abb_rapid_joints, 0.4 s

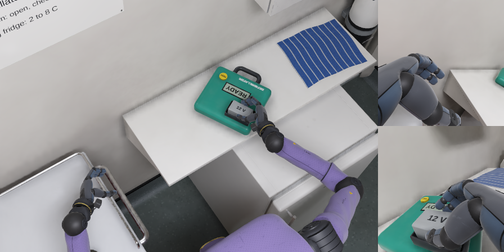R joints 27 57 -27 104 5 -46 122, 611 -415 998, 75 37 -54, 52 -84 15, 39, tips 17 13 106, 26 67 107, 7 67 107. L joints 45 26 -18 95 63 -65 44, 601 150 1064, 1 -82 -58, -100 0 -1, 65, tips 16 0 106, 26 -80 107, 7 -80 107. Torso joints 358. Camera -53 322 2676, 38 -28 -88, -55 -83 3
T_ROB_R: MoveAbsJ [27.5,57.1,-27.2,103.6,5.1,-46.1,121.8], vmax, fine, tool0;
T_ROB_R: g_MoveTo 38.7;
T_ROB_R: Set_thumb [16.9,12.6,105.6];
T_ROB_R: Set_index [26.3,66.9,106.5];
T_ROB_R: Set_middle [7.2,67.0,106.5];
T_ROB_L: MoveAbsJ [45.4,26.1,-18.3,94.6,63.2,-65.2,43.8], vmax, fine, tool0;
T_ROB_L: g_MoveTo 64.8;
T_ROB_L: Set_thumb [16.3,0.3,105.6];
T_ROB_L: Set_index [26.3,-80.1,106.7];
T_ROB_L: Set_middle [7.2,-80.1,106.7];
Set_torso [358.1];

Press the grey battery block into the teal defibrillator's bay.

T_ROB_R: MoveAbsJ [27.5,57.2,-28.4,103.0,3.8,-45.4,123.4], vmax, fine, tool0;
T_ROB_R: g_MoveTo 23.9;
T_ROB_R: Set_thumb [16.8,36.2,100.1];
T_ROB_R: Set_index [26.3,50.9,102.5];
T_ROB_R: Set_middle [7.2,58.4,104.6];
T_ROB_L: MoveAbsJ [45.4,26.1,-18.3,94.7,63.3,-65.2,43.8], vmax, fine, tool0;
T_ROB_L: g_MoveTo 65.1;
T_ROB_L: Set_thumb [16.4,0.2,105.6];
T_ROB_L: Set_index [26.3,-81.1,106.7];
T_ROB_L: Set_middle [7.2,-80.6,106.7];
